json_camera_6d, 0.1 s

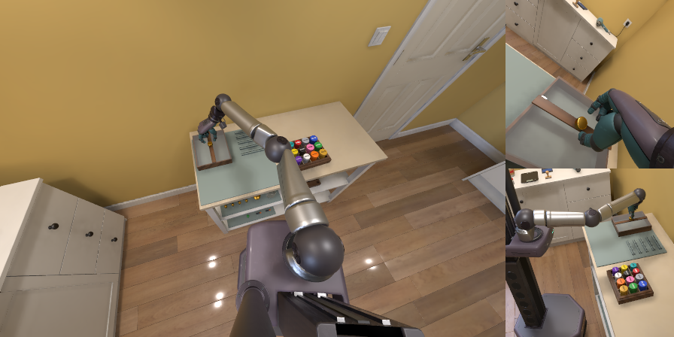R -238 -153 919, 0 52 86, -96 24 -15, 25, tips 15 19 124, 15 74 125, 6 43 75, -10 40 66, -21 39 60. Base. Camera 812, 0 -51 -86
{"arm": {"position": [-0.238, -0.153, 0.919], "rotation": [0.282, 0.823, -0.494, -0.959, 0.241, -0.147], "gripper": 0.025, "thumb": [0.015, 0.019, 0.124], "index": [0.015, 0.074, 0.125], "middle": [0.006, 0.043, 0.075], "ring": [-0.010, 0.040, 0.066], "little": [-0.021, 0.039, 0.060]}, "base": [0.000, 0.000, 0.000]}

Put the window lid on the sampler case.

{"arm": {"position": [-0.237, -0.144, 0.929], "rotation": [0.282, 0.823, -0.494, -0.959, 0.241, -0.147], "gripper": 0.025, "thumb": [0.015, 0.019, 0.124], "index": [0.015, 0.074, 0.125], "middle": [0.006, 0.043, 0.075], "ring": [-0.010, 0.040, 0.066], "little": [-0.021, 0.039, 0.060]}, "base": [0.000, 0.000, 0.000]}
